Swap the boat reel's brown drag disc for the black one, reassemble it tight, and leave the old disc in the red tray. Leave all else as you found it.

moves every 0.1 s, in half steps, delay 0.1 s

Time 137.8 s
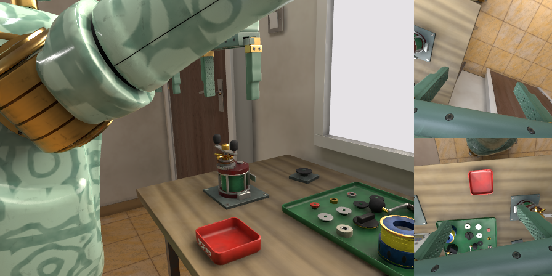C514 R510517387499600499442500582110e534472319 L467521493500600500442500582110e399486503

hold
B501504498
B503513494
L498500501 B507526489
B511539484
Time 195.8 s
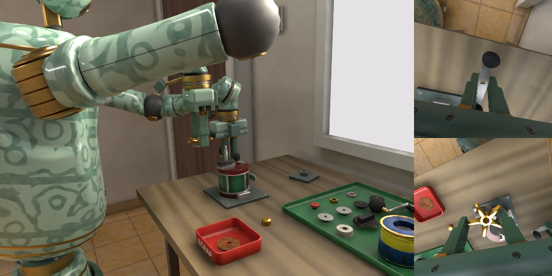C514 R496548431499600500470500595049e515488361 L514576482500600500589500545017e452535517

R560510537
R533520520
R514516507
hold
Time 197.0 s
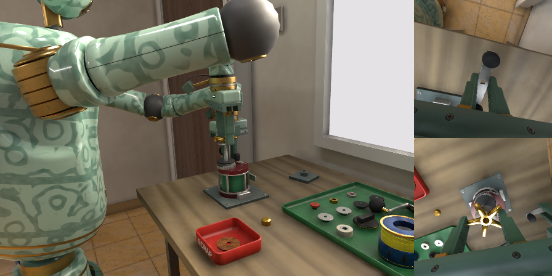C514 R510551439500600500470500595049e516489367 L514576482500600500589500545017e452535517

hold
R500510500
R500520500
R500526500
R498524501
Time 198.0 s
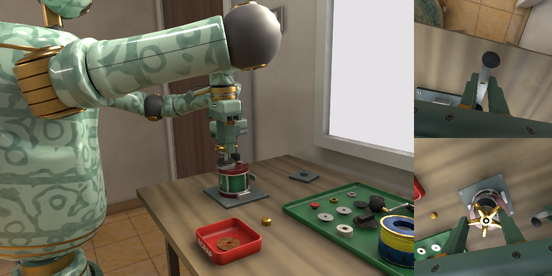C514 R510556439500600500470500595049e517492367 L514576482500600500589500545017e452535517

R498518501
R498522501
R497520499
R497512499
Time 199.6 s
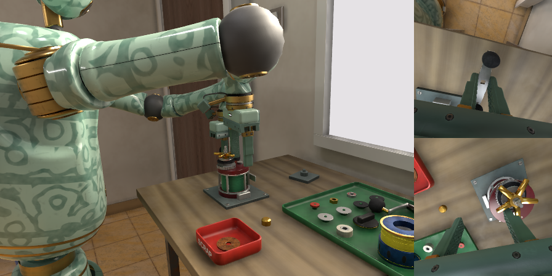C514 R518561428500600500470500596067e515495357 L514576482500600500589500545017e452535517

R442500486
R444500516
R453498538
R478498554
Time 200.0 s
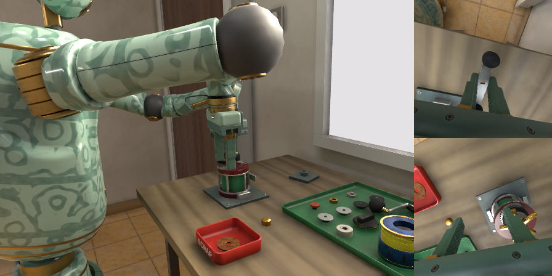C514 R507561427501600500471500596066e515495354 L514576482500600500589500545017e452535517

R503500557
R532500547
R550498530
R557498501
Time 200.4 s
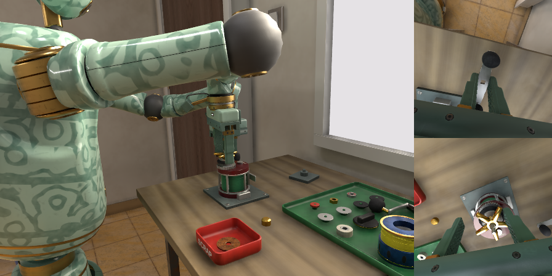C514 R510561437500600499470501595066e517495366 L514576482500600500589500545017e452535517

R552498475
R534500452
R511500441
R481500443
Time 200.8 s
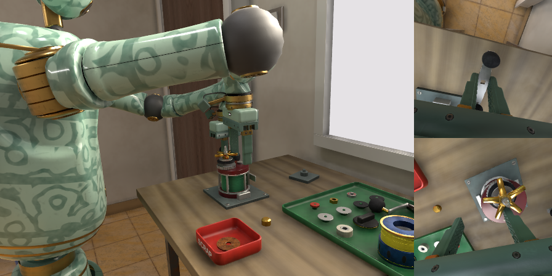C514 R519561432500600500470500595067e516495361 L514576482500600500589500545017e452535517

R457500458
R443500484
R440500509
R454500533
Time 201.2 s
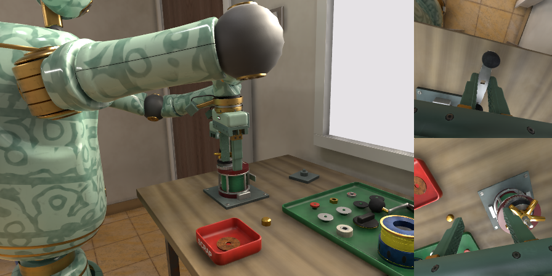C514 R510561425500600500471500596066e514495353 L514576482500600500589500545017e452535517

R472500551
R499498557
R523498553
R547498532
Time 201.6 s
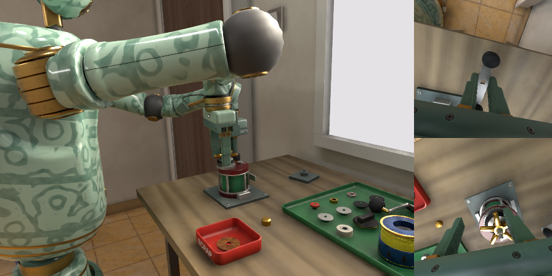C514 R507561435500600499470501596066e517495363 L514576482500600500589500545017e452535517

R558500507
R554500479
R540500456
R514498443
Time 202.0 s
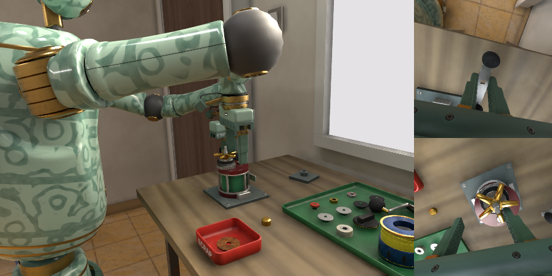C514 R517562435500600500470500595067e517495364 L514576482500600500589500545017e452535517

R488498442
R461500456
R445500474
R441500504
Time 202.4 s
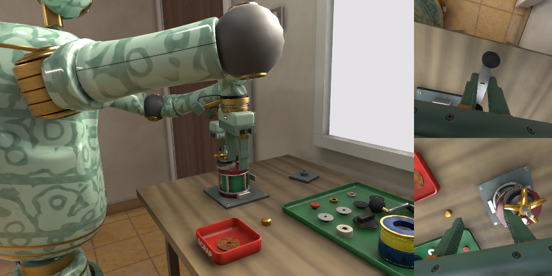C514 R514562425500600500470500596066e514495354 L514576482500600500589500545017e452535517

R449500529
R469500549
R493500558
R520498555
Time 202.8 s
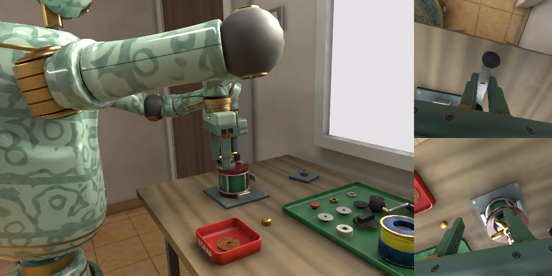C514 R506562431500600499471501596066e516495359 L514576482500600500589500545017e452535517

R542498541
R556498513
R556500484
R543500459
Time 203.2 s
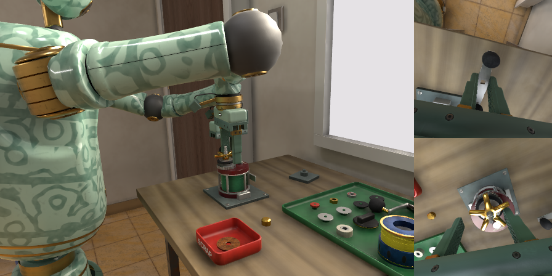C514 R514562437500600499470501595066e517495366 L514576482500600500589500545017e452535517

R522500445
R492500442
R467500449
R448500471
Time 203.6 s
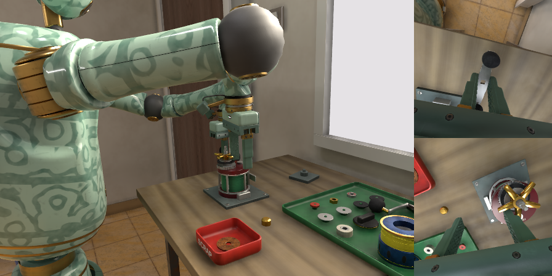C514 R517562427500600500470500596066e515495356 L514576482500600500589500545017e452535517

R439498496
R448498525
R462500547
R490500557e515512559
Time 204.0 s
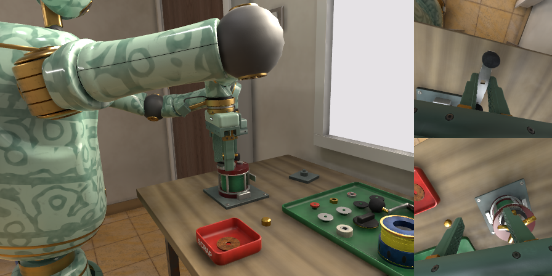C514 R507562428500600500471500596065e515495355 L514576482500600500589500545017e452535517

R509500555e512510552
R513498536
R506498515
hold
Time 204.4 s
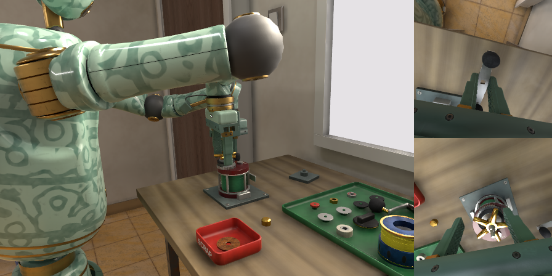C514 R507562437500600499470501596066e517496366 L514576482500600500589500545017e453535517

hold
R500500500
R503498503
R507498506
R511498506
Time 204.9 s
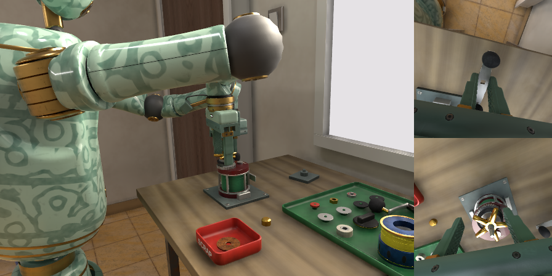C514 R508562437500600500470500595066e517496366 L514576482500600500589500545017e453535517

R511500506
R513500505
R515500504
R516498502
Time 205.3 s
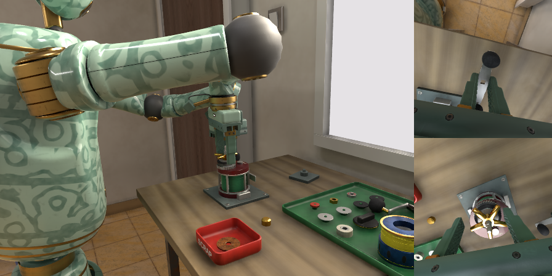C514 R509562438500600499470500595066e517496367 L514576482500600500589500545017e453535517

R518498501
R518498501
R520498500
R521498497
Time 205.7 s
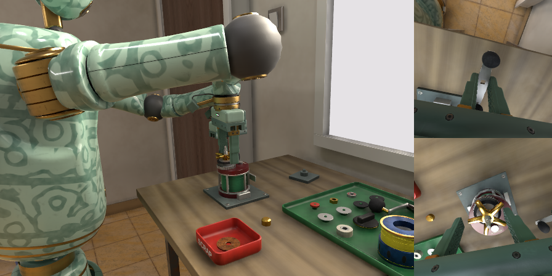C514 R511562439499600499469500595067e517496367 L514575482500600500589500545017e453535517

R520500496
R514500492
R515500489
R516500486
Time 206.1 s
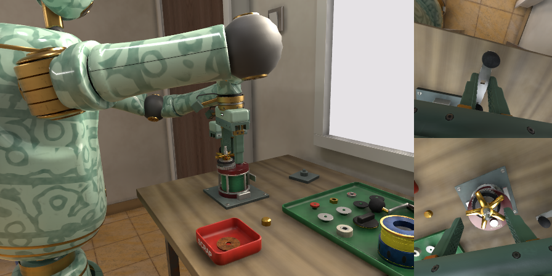C514 R514562439500600500469500595069e517496367 L514576483500600499589500545017e453535517

R497500497500502500506
hold
hold
hold
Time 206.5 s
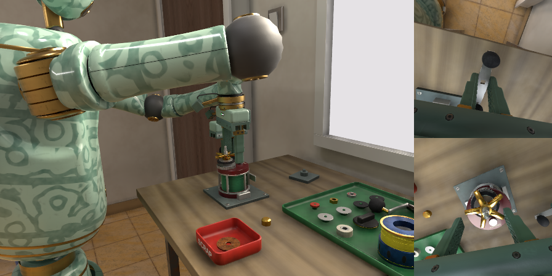C514 R514562439500600501470499595067e517496367 L514576482500600500589500545017e453535517

hold
hold
R494496496497502499510
R490490498 L499496498
R492476497497500499500 L499480498
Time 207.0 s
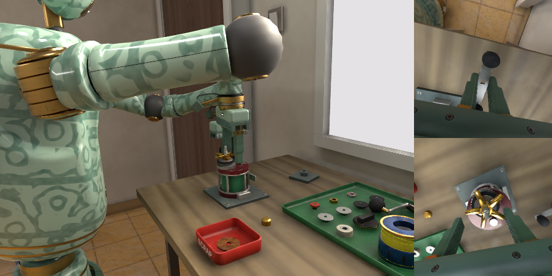C514 R514562439500600501470499596068e517496367 L514576482500600500589500545017e453535517

R497462499 L499460498
R501452493 L498432495
R506450480498500501460 L498410486
R517466449498500501460 L496400467
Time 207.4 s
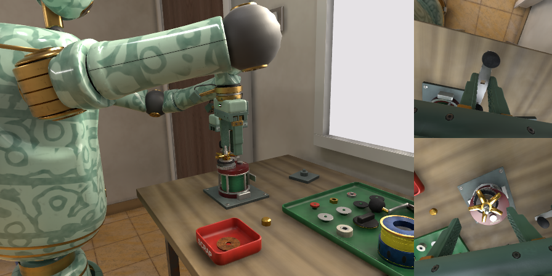C514 R514555439501600500471501596077e517492367 L514568482500600500589500545017e454530518

R530488424500500500460 L493408444
R538502407500500500485 L489432420
R540508402 L489454405
R539522404 L487476396e525480437
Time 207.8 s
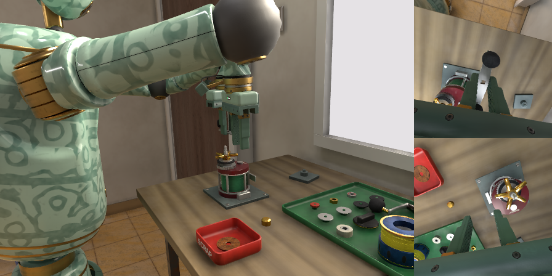C514 R519551425500600499470501596033e513490353 L513550471500600500589500545017e459515515

R538542411 L486490393
R530566428 L485498395
R522584446 L488502407
R512596468 L491514440
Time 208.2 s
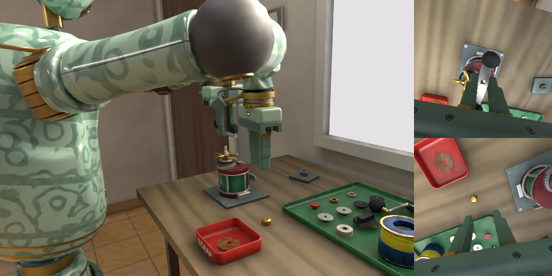C514 R527560407500600499470501596033e508495338 L510547449500600500589500545017e464511501

R505596487 L496524471
R501578497 L496520491
R500550500
R497522499 L498498501
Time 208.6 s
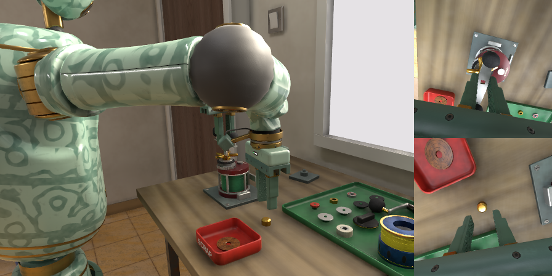C514 R529579402500600499470501596033e508503337 L509551441500600500589500545017e465513495

R498506501
hold
R500498500
hold
hold
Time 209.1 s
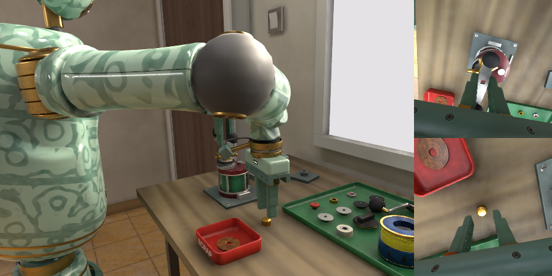C514 R529582402500600499470501596033e508505337 L509551441500600500589500545017e465513495

hold
R501498502
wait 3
R494504496 L499502498
R491512495 L499504498
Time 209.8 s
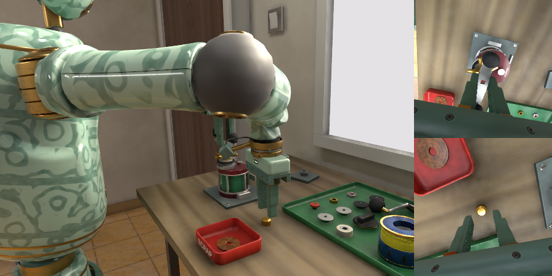C514 R529582403500600499470501596033e508505337 L509551441500600500589500545017e465513495

R494526496 L499512498
R497536499 L499518498
R497526499 L498518501
L498516501
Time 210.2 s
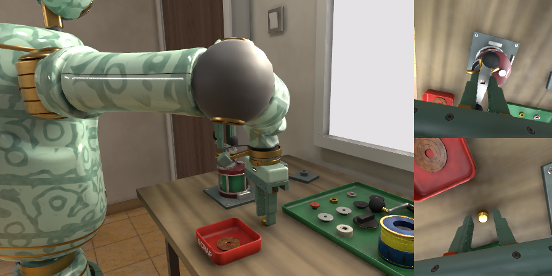C514 R528587402500600499470501595033e508507337 L509554441500600500589500545017e465515495

hold
R500498500
R500498500500500500467 L499500498
hold
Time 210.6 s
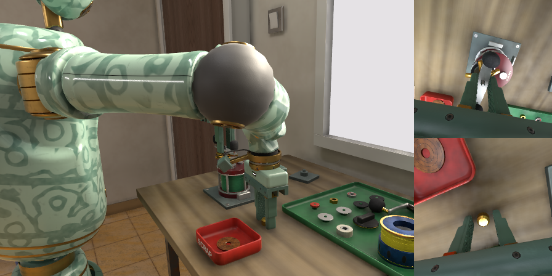C514 R528588402500600499470501596033e508507337 L509556441500600500589500545017e465516495

hold
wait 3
L500500500499500498516
Le499510498
L498500501500500500500
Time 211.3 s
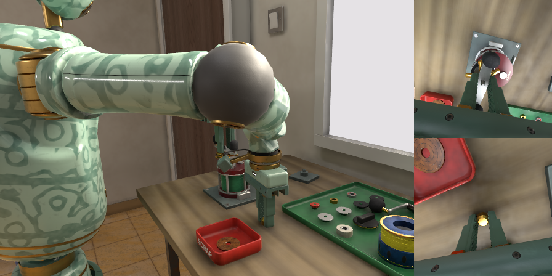C514 R528588402500600499470501596019e508507337 L509556441500600500589500545028e465516495

hold
R498490501 L498490501
R498472501 L500476500
R500444500 L500456500
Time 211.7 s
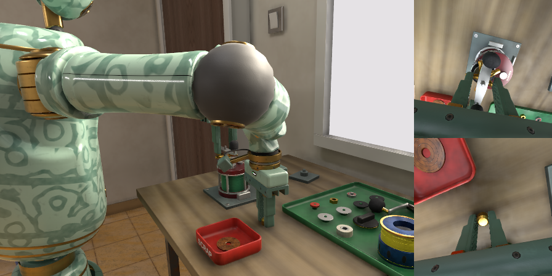C514 R528587402500600499470501596019e508507337 L509555441500600500589500545033e465517495

R497414499 L500434500
R496396502 L501436513
R496388502 L502456534
R492388512 L506480563
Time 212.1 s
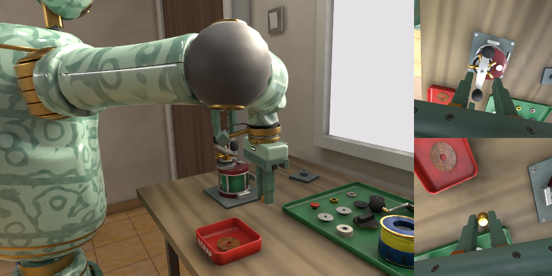C514 R528571402500600499470501596019e506501335 L510544442500600500589500545033e465508496

R485392526 L512494587
R475406548 L512500597e484514564
R465426570 L512502602e480518563
R457450587 L512502602e478514560
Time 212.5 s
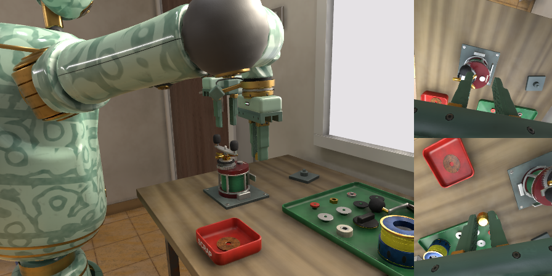C514 R525550407500600499470501596019e507492337 L511542458500600500589500545033e463508507

R453472597 L511502600e478510554
R450488600 L508502584
R449496599 L507502560
R457510582 L504500533
